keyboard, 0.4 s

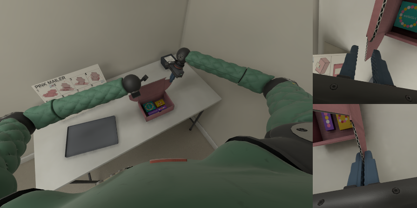R 107 700 638, -29 95 -11, -46 -3 89, 2. L -143 637 493, -14 87 48, 41 49 -77, 24. Base. Camera 880, 0 85 53, 100 0 0

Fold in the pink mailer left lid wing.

R> a1 x2 L> a37 f13 s8 k8 e4 l14
